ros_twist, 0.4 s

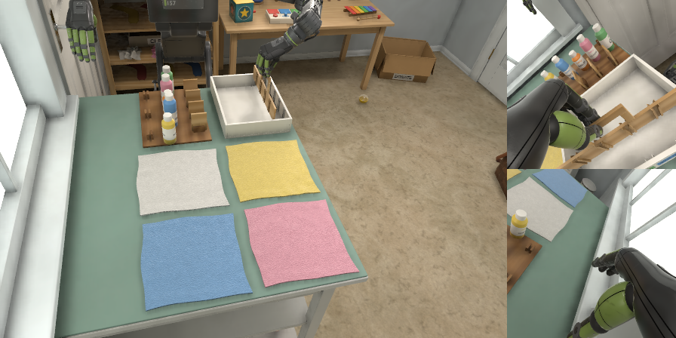R 500 -297 1062, 0 0 -100, 100 0 0, 96, tips 15 -12 123, 21 106 124, 4 106 125, -13 107 122, -28 104 102. L 499 265 961, -3 -8 -100, 2 100 -8, 0, tips 16 -39 125, 21 -54 127, 5 -54 125, -12 -53 120, -27 -48 109. Base. Camera 1690 -53 1682, -69 18 -70, 18 98 7

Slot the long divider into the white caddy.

right_twist: {linear: {x: 0.000, y: 0.000, z: 0.000}, angular: {x: 0.00, y: 0.00, z: 0.00}}
right_gripper: {position: 0.096}
right_thumb: {thumb_x: 0.000, thumb_y: 0.000, thumb_z: 0.000}
right_index: {index_x: 0.000, index_y: 0.000, index_z: 0.000}
right_middle: {middle_x: 0.000, middle_y: 0.000, middle_z: 0.000}
right_ring: {ring_x: 0.000, ring_y: 0.000, ring_z: 0.000}
right_little: {little_x: 0.000, little_y: 0.000, little_z: 0.000}
left_twist: {linear: {x: 0.002, y: 0.001, z: -0.013}, angular: {x: -0.01, y: 0.02, z: -0.01}}
left_gripper: {position: 0.000}
left_thumb: {thumb_x: 0.000, thumb_y: 0.000, thumb_z: 0.000}
left_index: {index_x: 0.000, index_y: 0.000, index_z: 0.000}
left_middle: {middle_x: 0.000, middle_y: 0.000, middle_z: 0.000}
left_ring: {ring_x: 0.000, ring_y: 0.000, ring_z: 0.000}
left_little: {little_x: 0.000, little_y: 0.000, little_z: 0.000}
cmd_vel: {linear: {x: -0.001, y: 0.000}, angular: {z: 0.001}}
